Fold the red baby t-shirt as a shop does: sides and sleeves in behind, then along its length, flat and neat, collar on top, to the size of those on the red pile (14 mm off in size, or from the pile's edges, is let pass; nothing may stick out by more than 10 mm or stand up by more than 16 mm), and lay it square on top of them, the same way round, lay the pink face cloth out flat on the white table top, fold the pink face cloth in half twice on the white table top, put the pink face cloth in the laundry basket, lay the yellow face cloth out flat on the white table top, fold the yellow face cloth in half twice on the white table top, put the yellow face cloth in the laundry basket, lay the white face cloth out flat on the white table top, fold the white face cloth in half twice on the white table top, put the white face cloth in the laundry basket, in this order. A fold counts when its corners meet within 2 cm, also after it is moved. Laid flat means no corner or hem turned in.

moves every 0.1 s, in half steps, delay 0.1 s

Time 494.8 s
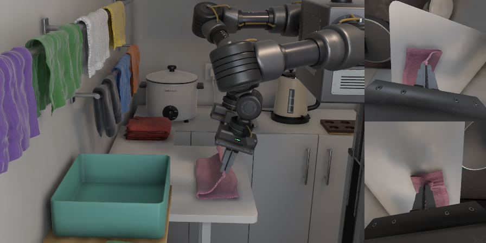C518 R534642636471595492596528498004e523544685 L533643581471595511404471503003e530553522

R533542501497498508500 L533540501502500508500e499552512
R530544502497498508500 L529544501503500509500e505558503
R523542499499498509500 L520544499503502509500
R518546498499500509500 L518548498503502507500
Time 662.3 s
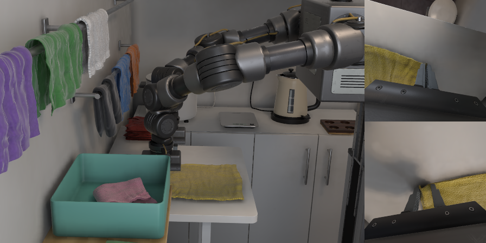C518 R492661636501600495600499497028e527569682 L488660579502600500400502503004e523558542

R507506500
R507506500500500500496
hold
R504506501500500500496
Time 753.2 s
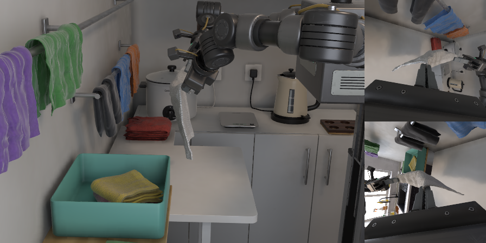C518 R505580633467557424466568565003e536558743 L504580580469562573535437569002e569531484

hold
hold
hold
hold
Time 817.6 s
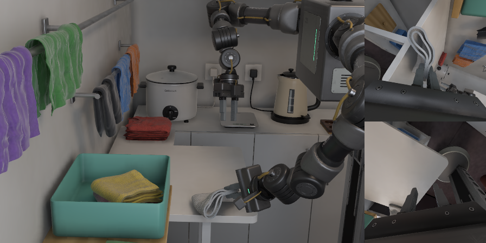C518 R545632672500595469579519559040e540545751 L533644554449546572473411538009e592562475

L487436515488488489500
L487436518487488491500
L489436516488488489500
L489436516488488489500
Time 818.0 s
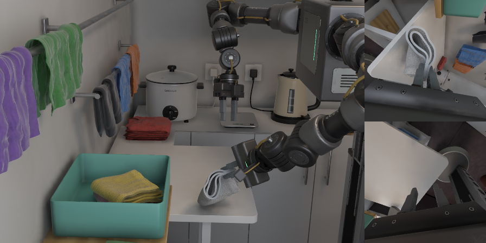C518 R545631672499595469579519559040e540545751 L531631558447555564464417542009e597555473

L488436514488488489500
L482436502490488490500
L474434489491488492500
L468434483493488493500
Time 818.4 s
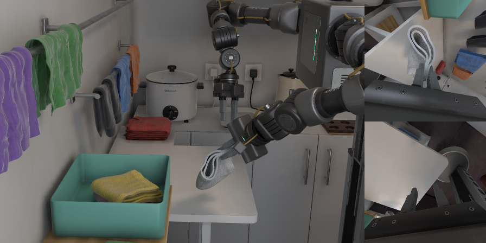C518 R544631672499595469579519559040e540545751 L527619559446563556456422544009e599551472

L469434481495486494500
L468434480496486492500
L469434481494486491500
L468436483494486491500
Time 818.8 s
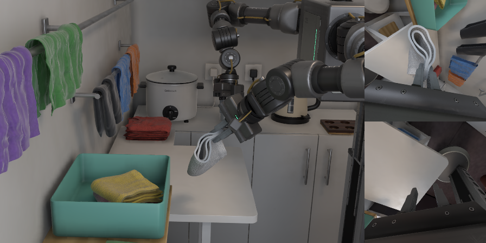C518 R545631672499595469579519559040e540545751 L521605555444567549449425543009e598547472

L468436483493486493500
L468434480493486493500
L469434478493486493500e464470509
L463440469496486492500e474468506
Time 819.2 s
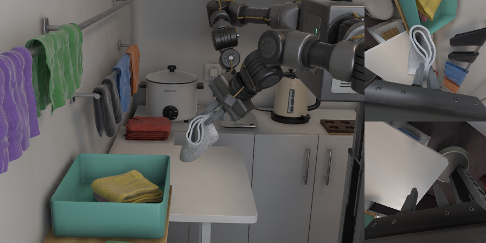C518 R544631672499595469579519559040e540545751 L515592551443571541442429541009e592544473

L458446459497484493500
L454448451497484493500
L454450451496484495500
L454450451496484495500
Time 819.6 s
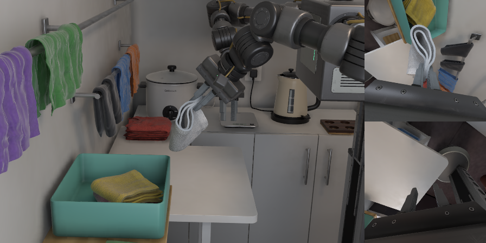C518 R545632672499595469579519559040e540545751 L507582543442574534436433536009e588538475

L454450451496484495500
L454446451499484494500
L453452452498484496500
L448468456498484496500
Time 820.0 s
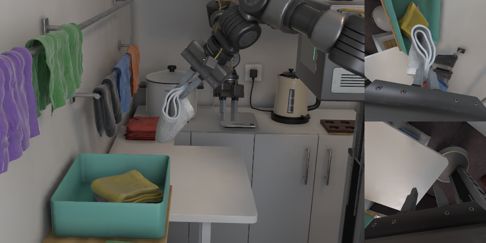C518 R544631672499595469579519559040e540545751 L498572534441576527430435530009e584534476

L443488460498486499500
L439498462498488499500
L439502462500488500500
L440500463500488500500
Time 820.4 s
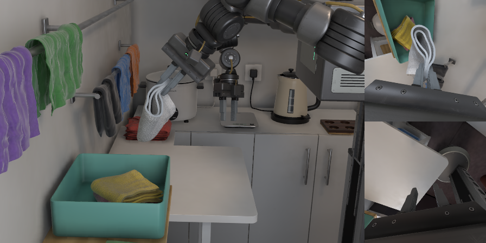C518 R544631672499595469579519559040e540545751 L487569526440577521427436525009e578532479

L444500466500488500500
L463498479
L484498491
hold
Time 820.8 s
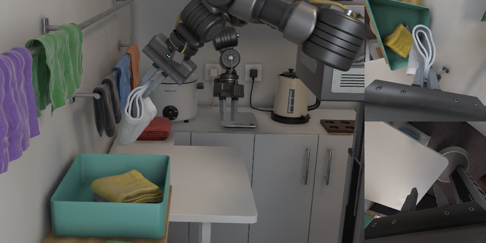C518 R544632672499595469579519559040e540545751 L477569520439577518426436521009e572531482

hold
hold
L500500500501498498500
hold
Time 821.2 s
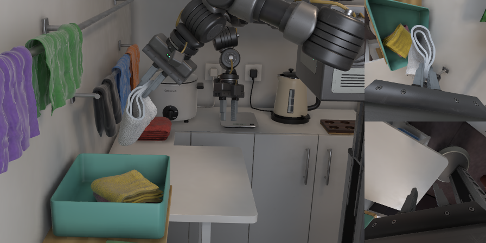C518 R545631672499595469579519559040e540545751 L478569520439577518426436521009e572531482

hold
hold
hold
hold
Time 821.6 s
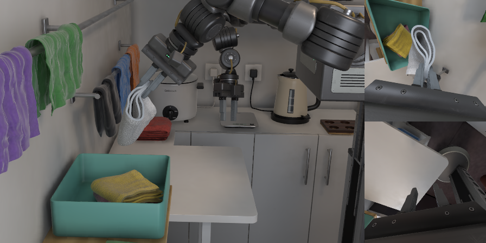C518 R544631672499595469579519559040e540545751 L477569520439577517426436521009e572531482

hold
hold
hold
hold
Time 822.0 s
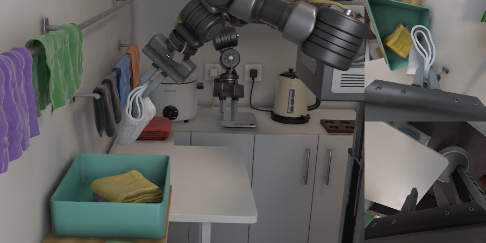C518 R544631672499595469579519559040e540545751 L477569520439577517426436521009e572531482

hold
hold
hold
hold
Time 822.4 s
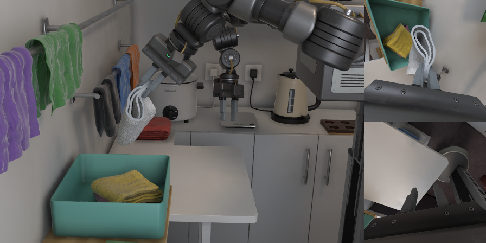C518 R545631672499595469579519559040e540545751 L477569520439577517426436521009e572531482

hold
hold
L497502501
L483514500502498501500
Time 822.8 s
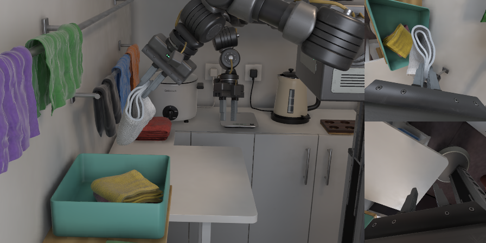C518 R544631672499595469579519559040e540545751 L477569520439577517426436521009e572531482

L467528502
L456538501e474506513
L451538500e473504515
L453538501
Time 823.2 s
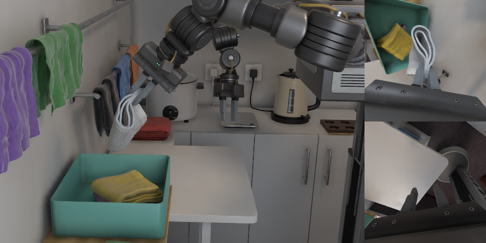C518 R545631672499595469579519559040e540545751 L471574520439577518426436520009e568533483

L456538501
L464540502502498501500
L473540501
L477542501
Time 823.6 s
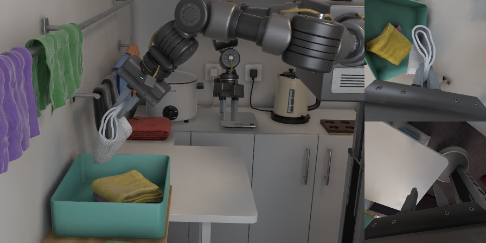C518 R544631672499595469579519559040e540545751 L463582521438577518426436520009e563535487

L477542501501498503500
L479542502
L482542502
L500544500502500504500
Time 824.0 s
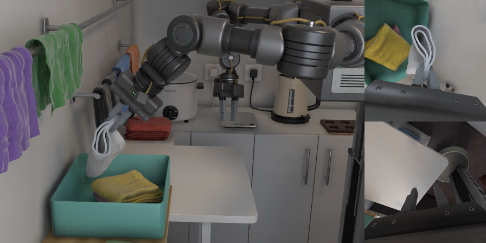C518 R544631672499595469579519559040e540545751 L458590521437576518427435520009e560539488

L521546498504500508500
L537546496505500511500
L541546497505498511500
L541546497505498511500
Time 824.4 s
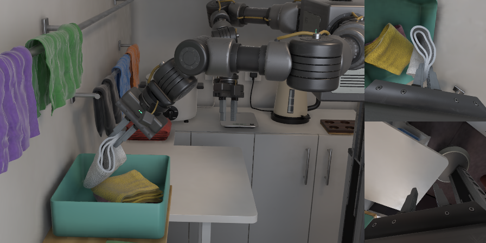C518 R544631672500595469579519559040e540545751 L462600521433572519430431519009e564544485

L538544497504500512500
L538544497504500512500
L538540497504500512500
L527528497
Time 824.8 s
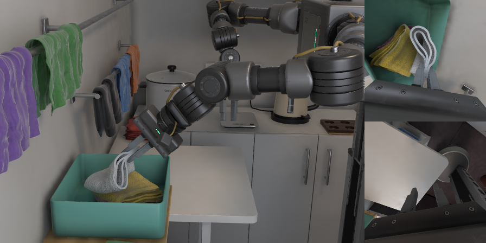C518 R544632672500595469579519559040e540545751 L469609520428567520435426517009e574549480

hold
L500500500503500502500
L499500502
hold
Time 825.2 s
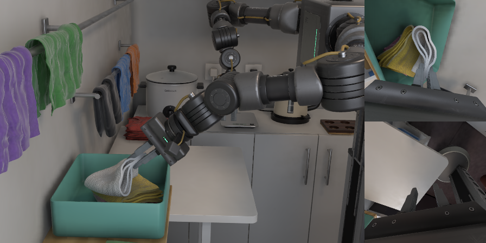C518 R544631672499595469579519559040e540545751 L472611520427565521438424516009e578551478

hold
hold
hold
hold
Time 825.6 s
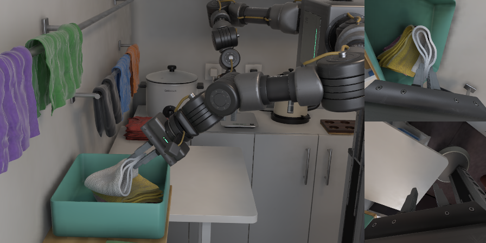C518 R545631672499595469579519559040e540545751 L472611520427564521438424516009e578551478

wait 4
L507510500499500502500
L515522503498500499500
L520530502497500498500
L519528501498500496500
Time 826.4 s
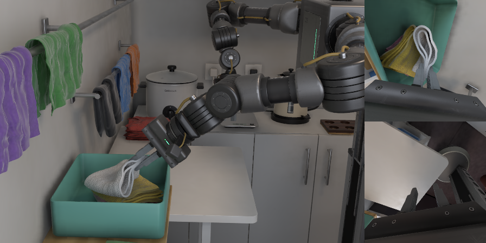C518 R544632672499595469579519559040e540545751 L473613520427565521437424517009e578552478

L513518499
hold
L502500501
hold
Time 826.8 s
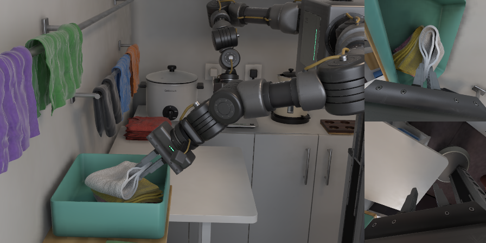C518 R544631672499595469579519559040e540545751 L476617520428567520436425518009e579552478

hold
hold
L496494502500500500510
L492492502500500500521e491490503
L491488503
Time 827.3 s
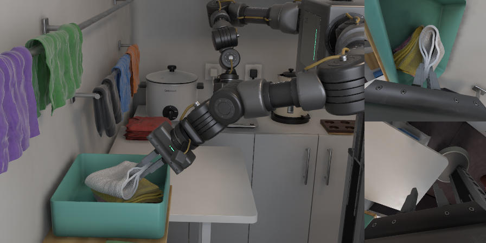C518 R545631672499595469579519559040e540545751 L476617520428567520436425518009e579552478

L493490503
L496494502
L500498500499500497500
L507496497498500492500
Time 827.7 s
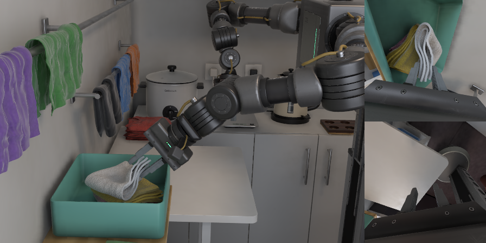C518 R544632672499595469579519559040e540545751 L474615521428567520436425518030e578551478

L515490496496500485500
L521488495494500481500
L523488494494500481500
L523486494494500481500
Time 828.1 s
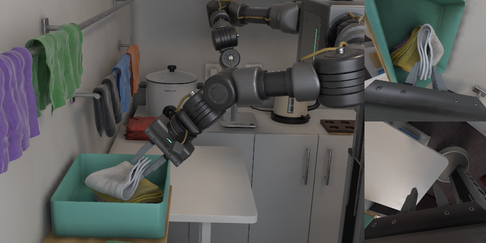C518 R544631672499595469579519559040e540545751 L477614520434573519430431520030e576549479

L522484493495500482500
L521484495495500482500
L522484493495500482500
L523478494495502482500
